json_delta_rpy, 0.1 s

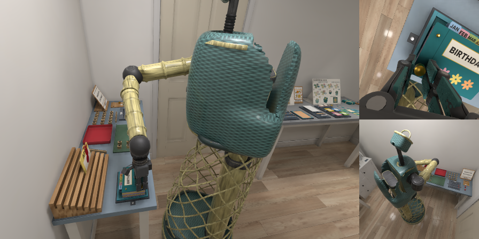R 288 370 878, 0 0 -100, 66 -75 0, 24. Base. Camera -16 912 1596, 23 -84 -50, -95 -30 8

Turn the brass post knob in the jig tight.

{"arm": {"rotation": {"roll": 0.0, "pitch": -0.1, "yaw": 9.2}}}
